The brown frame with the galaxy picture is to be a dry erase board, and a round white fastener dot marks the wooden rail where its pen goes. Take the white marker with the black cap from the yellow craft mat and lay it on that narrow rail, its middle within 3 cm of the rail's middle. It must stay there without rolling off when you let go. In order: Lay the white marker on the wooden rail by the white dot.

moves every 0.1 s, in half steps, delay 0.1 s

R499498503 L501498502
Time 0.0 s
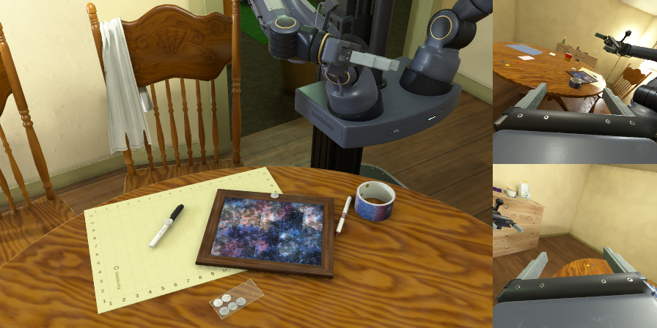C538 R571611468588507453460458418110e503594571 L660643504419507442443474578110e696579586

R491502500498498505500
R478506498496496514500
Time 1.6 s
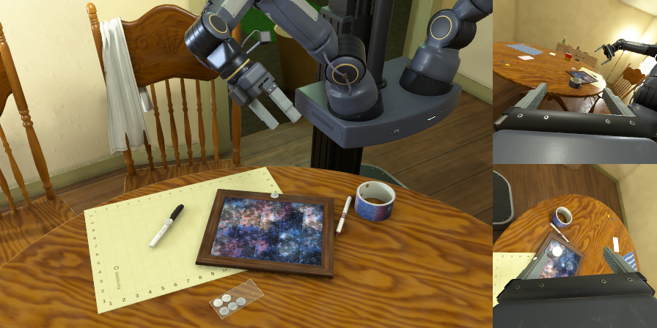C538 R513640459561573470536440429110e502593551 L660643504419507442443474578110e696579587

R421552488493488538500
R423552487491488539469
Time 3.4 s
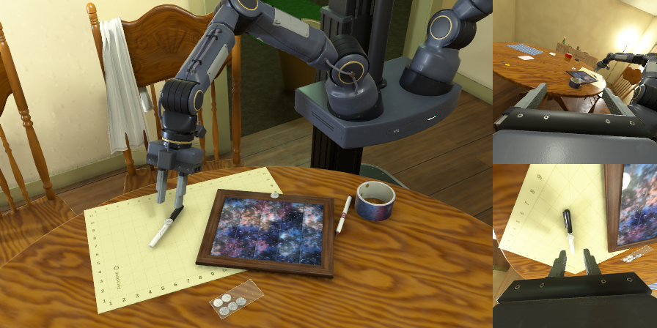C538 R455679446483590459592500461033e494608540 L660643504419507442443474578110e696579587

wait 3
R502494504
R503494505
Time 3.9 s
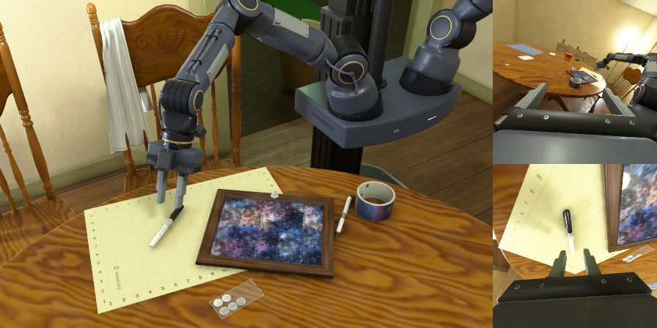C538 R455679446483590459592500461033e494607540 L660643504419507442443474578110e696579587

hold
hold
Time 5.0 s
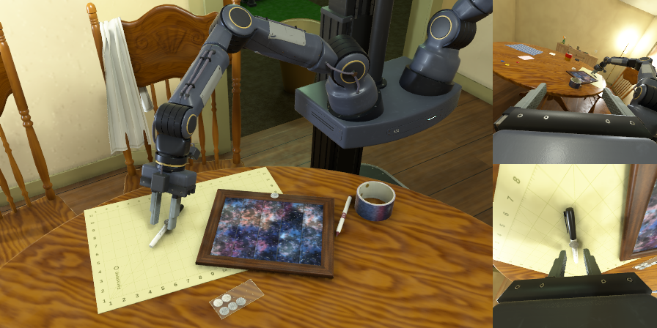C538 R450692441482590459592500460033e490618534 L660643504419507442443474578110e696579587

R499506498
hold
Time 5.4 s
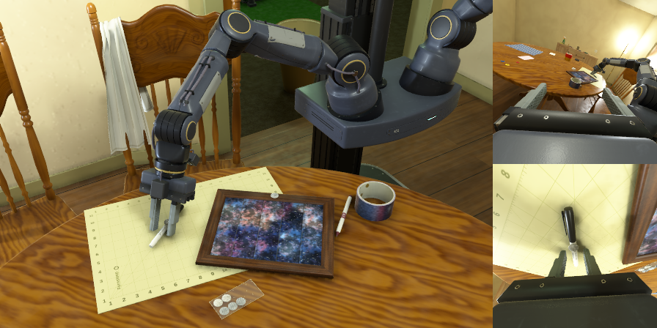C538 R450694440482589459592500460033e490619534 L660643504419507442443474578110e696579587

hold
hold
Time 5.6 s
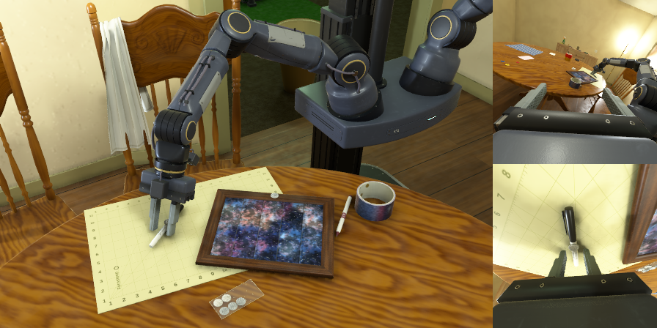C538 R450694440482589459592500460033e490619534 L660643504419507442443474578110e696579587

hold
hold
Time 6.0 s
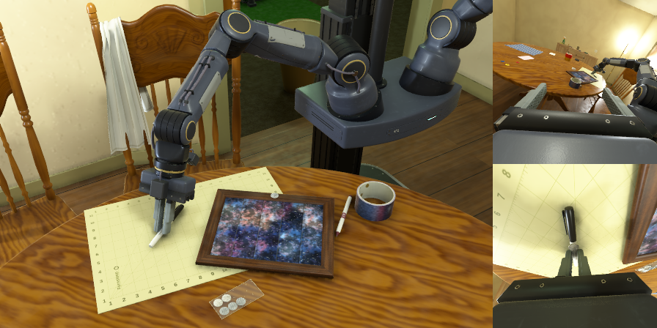C538 R450694440482589459592500460009e490619534 L660643504419507442443474578110e696579587

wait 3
R502484504498510501500
R507468505498520501500
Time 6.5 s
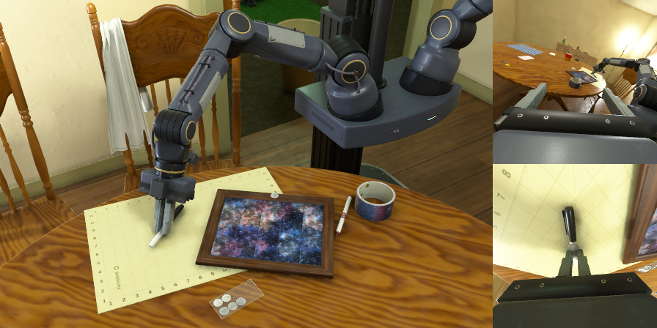C538 R450693440482589459591500459009e490618534 L660643504419507442443474578110e696579587

R525450512500530500500
R544444522500534500500
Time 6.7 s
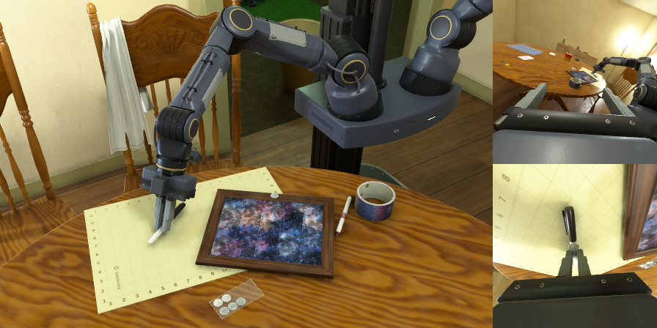C538 R451689441478589460587500451009e493612534 L660643504419507442443474578110e696579587

R559448529500538500500
R568458533500540500500
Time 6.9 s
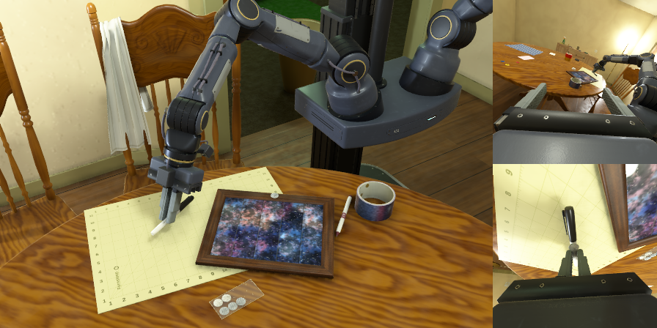C538 R456684443472589464580500440009e498603534 L660643504419507442443474578110e696579587

R574470532500538500500e553434501
R578478535500538500500e549444503
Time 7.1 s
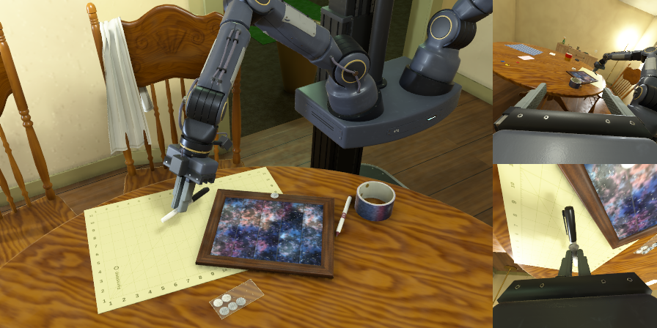C538 R464680446467589468570500429009e504595535 L660643504419507442443474578110e696579587

R579484537502538499500e540458503
R581488536500540500500e540464499
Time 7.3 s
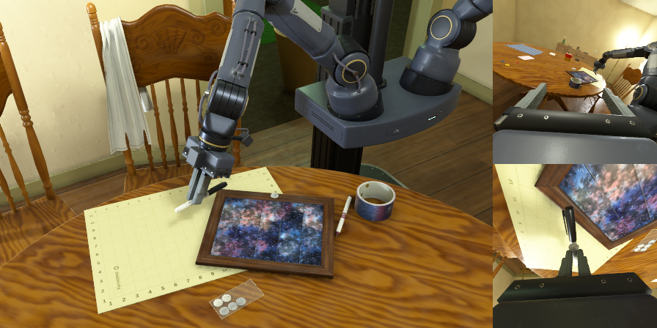C538 R472678450463589473560500420009e509590535 L660643504419507442443474578110e696579586

R581494536500540500500
R582498537499540498500
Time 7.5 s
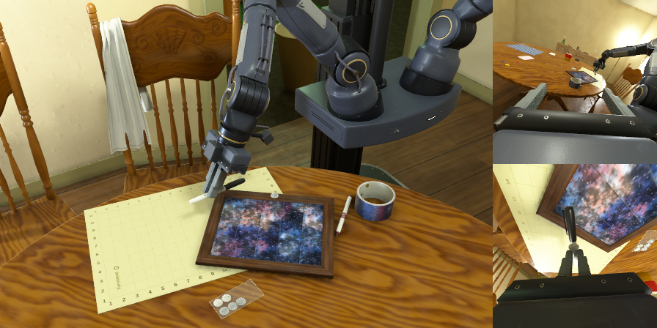C538 R480677454459589478548500412009e514587534 L660644504419507442443474578110e696579587

R582502537499540498500e519486494
R581506536500540500500
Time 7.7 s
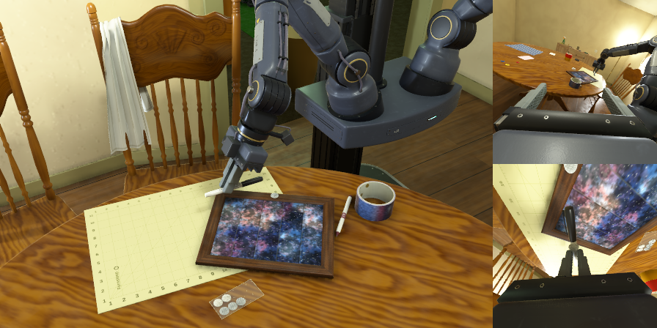C538 R489677457457589484534500406009e516585534 L660644504419507442443474578110e696579587

R581514536500540500500
R579518537500540500500
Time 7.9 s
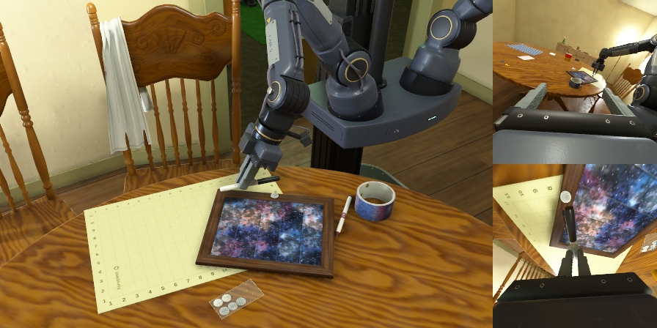C538 R497678461455589491521500402009e517584532 L660643504419507442443474578110e696579587

R568526533500540500500
R552532524500538500500
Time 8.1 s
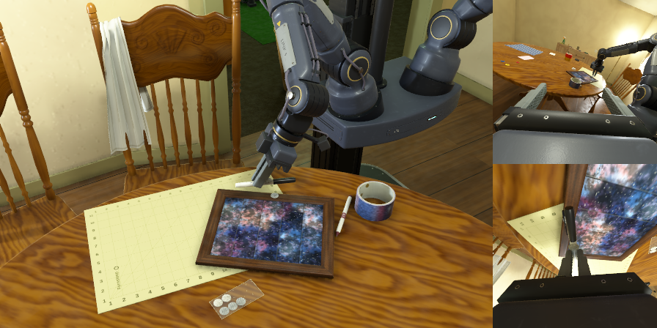C538 R506680465453588497506500400009e517586529 L660644504419507442443474578110e696579587

R532532517500530500500
R516524509499524498500e476532477
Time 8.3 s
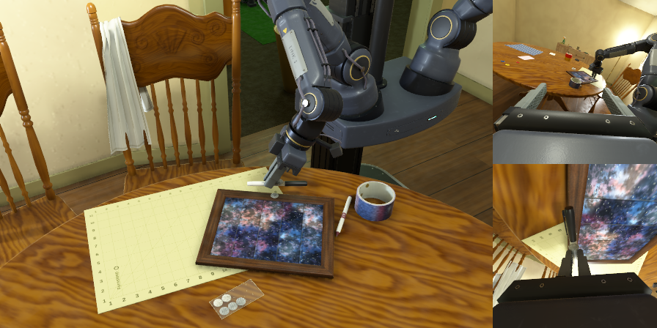C538 R511684467453588503493500400009e516589525 L660643504419507442443474578110e696579587

R506512506e478524489
R499502503500504500500e491510496
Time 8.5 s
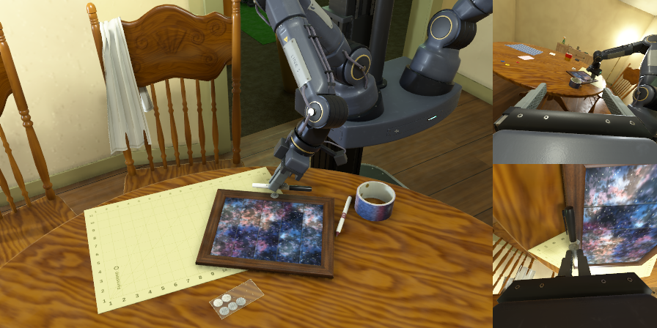C538 R512687467454589507485500401009e513592524 L660643504419507442443474578110e696579587

hold
R501498502
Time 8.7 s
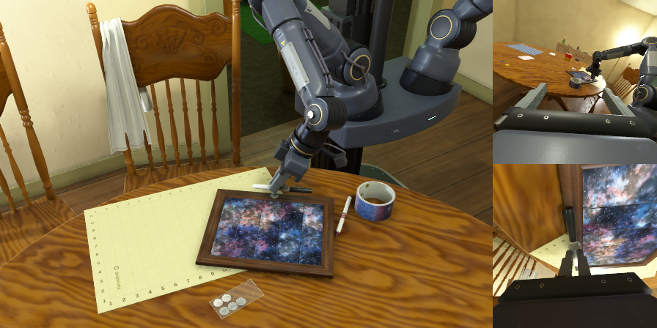C538 R512687468454589507485500401009e513592524 L660643504419507442443474578110e696579587

hold
R500502500
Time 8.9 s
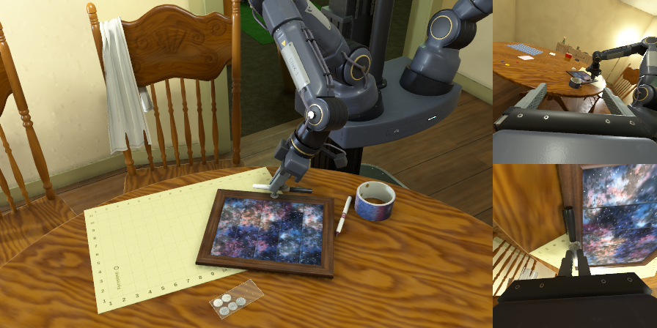C538 R512687468454589507485500401009e513592524 L660643504419507442443474578110e696579587

R499506498499500498500
R498510496499502498500
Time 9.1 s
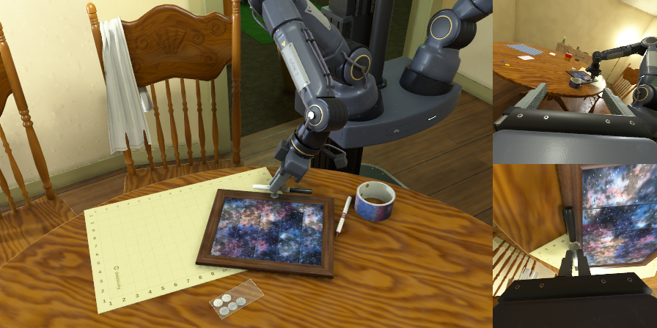C538 R512688467454589507485500401009e513592523 L660643504419507442443474578110e696579587

R499510498
R500508500
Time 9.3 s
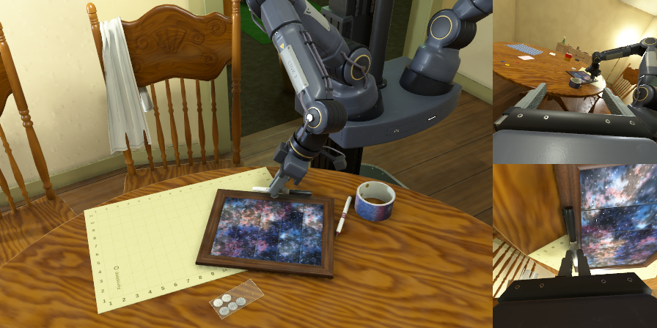C538 R511689467455589507484500401009e512593522 L660643504419507442443474578110e696579587

R501506502
R501506502
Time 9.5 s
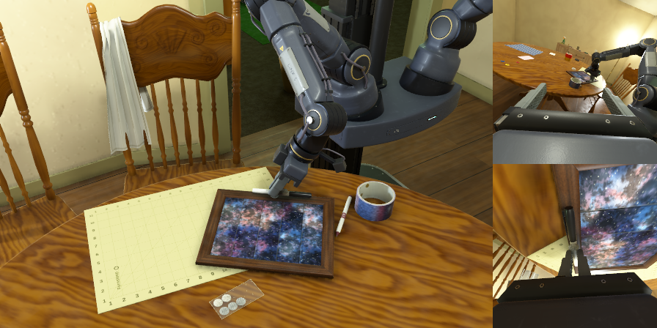C538 R512690467455589507484500401009e512594522 L660643504419507442443474578110e696579587

R501506502
R501498502
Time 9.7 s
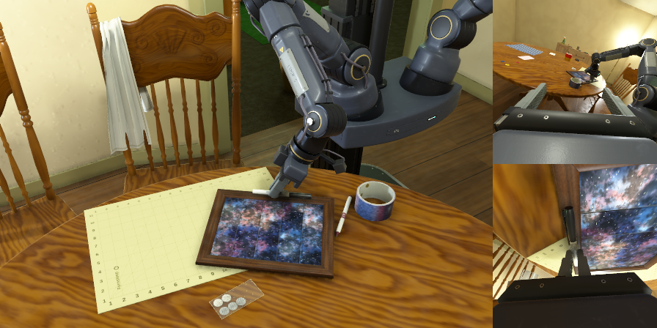C538 R512690467455589507484500401009e511594522 L660643504419507442443474578110e696579587

hold
hold
hold
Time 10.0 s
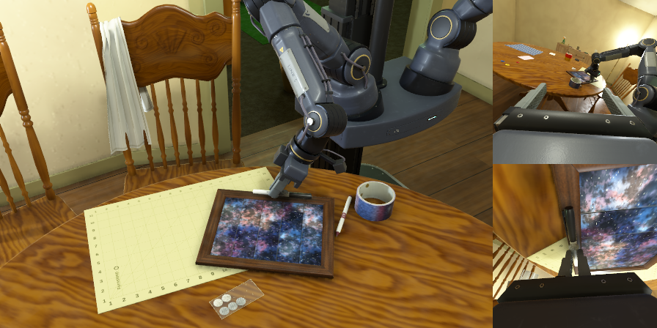C538 R512690467455589507484500401009e511594522 L660643504419507442443474578110e696579587

hold
hold
R499498503500500500524
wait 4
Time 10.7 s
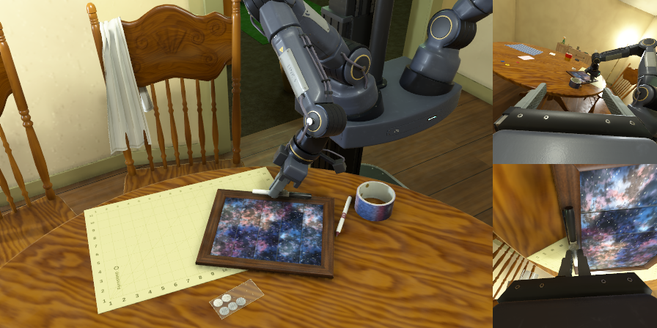C538 R511690467455589507484500401021e511594522 L660643504419507442443474578110e696579587

hold
hold
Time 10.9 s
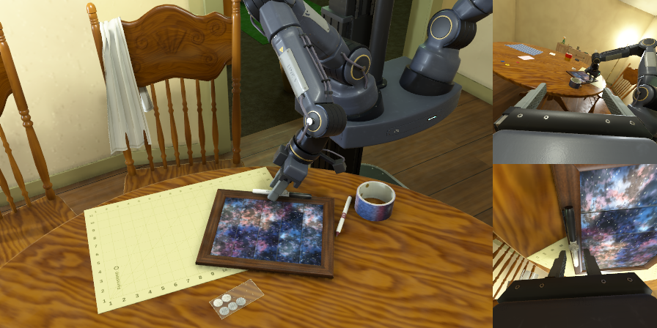C538 R511690467455589507484500401033e511594522 L660643504419507442443474578110e696579587

R504490500
R511478499500500500540
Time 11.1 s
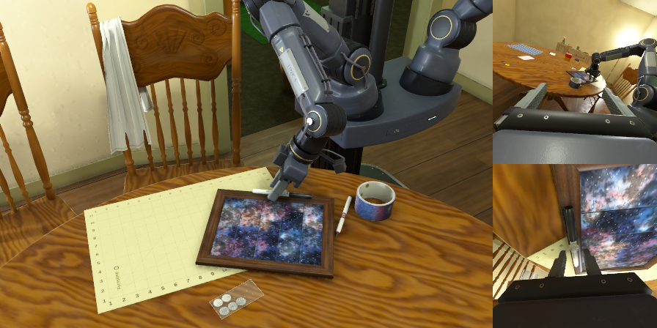C538 R512690467455589507484500401033e512594522 L660643504419507442443474578110e696579587

R520456498500500500540
R526432497500500500540
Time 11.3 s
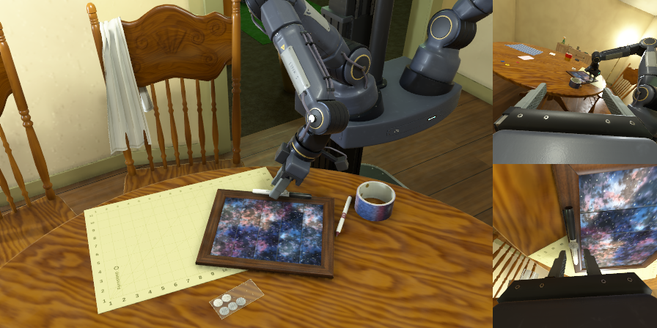C538 R514686466455589507484500401033e513592523 L660643504419507442443474578110e696579587

R530416497500500500540
R533408498500500500540
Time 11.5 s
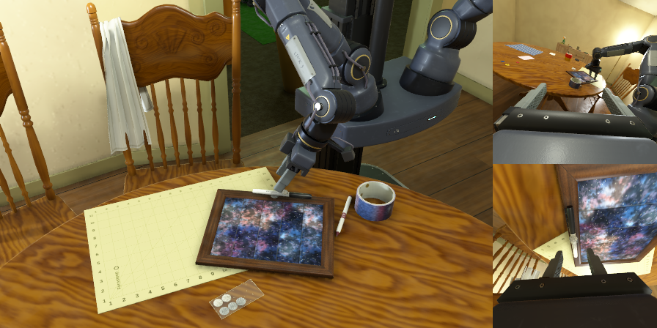C538 R517677466455589507484500401061e516588525 L660643504419507442443474578110e696579587

R526420497500500500540
R518440499500500500535
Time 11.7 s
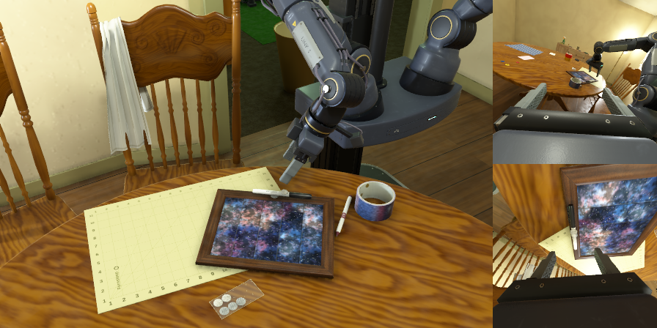C538 R520668465455589507484500401089e520584528 L660643504419507442443474578110e696579587

R509466500
hold
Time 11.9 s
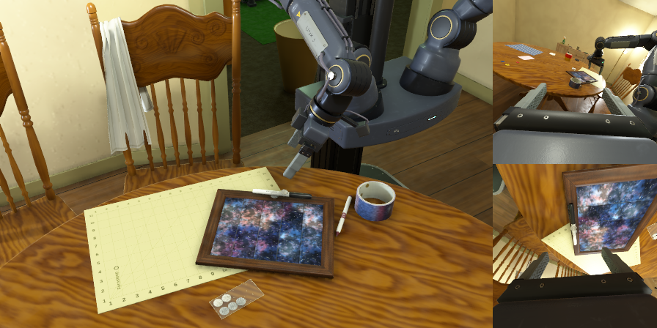C538 R521664465455589507484500401110e521583529 L660643504419507442443474578110e696579587

R501498502
hold
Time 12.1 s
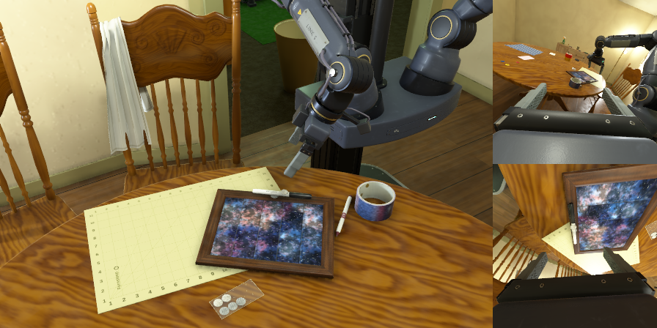C538 R521664465455589507484500401110e521583529 L660643504419507442443474578110e696579587

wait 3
R498500501
hold
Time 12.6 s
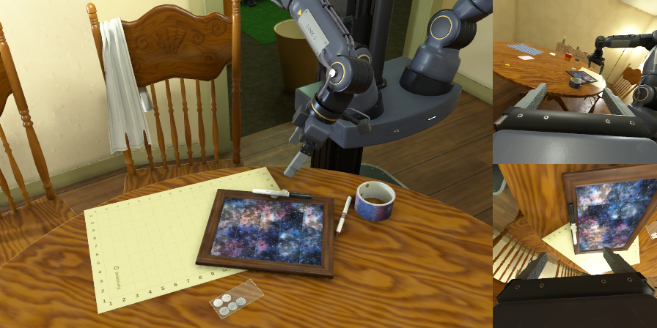C538 R521664465455589507484500401110e521583529 L660643504419507442443474578110e696579587

hold
R499498503
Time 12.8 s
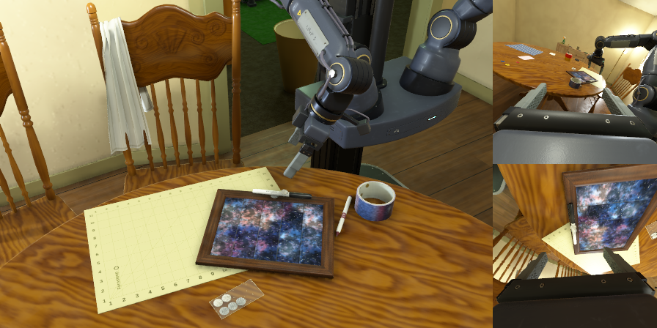C538 R521664465455589507484500401110e521583529 L660643504419507442443474578110e696579587

hold
hold
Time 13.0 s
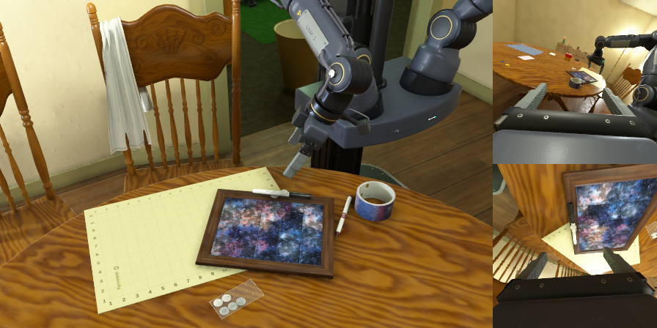C538 R521664465455589507484500401110e521583529 L660643504419507442443474578110e696579587

hold
hold
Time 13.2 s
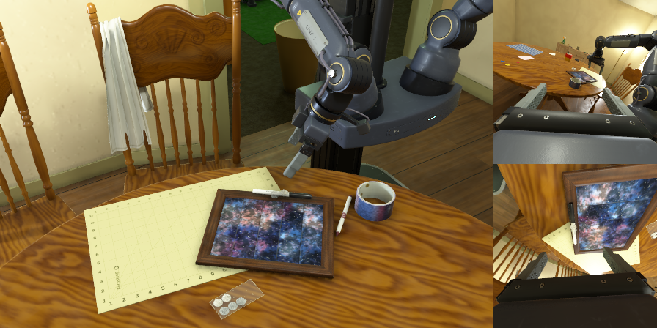C538 R521664465455589507484500401110e521583529 L660643504419507442443474578110e696579587

hold
hold
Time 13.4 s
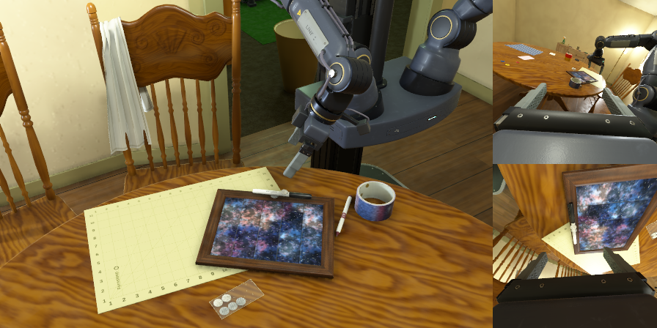C538 R521664465455589507484500401110e521583529 L660643504419507442443474578110e696579587

done
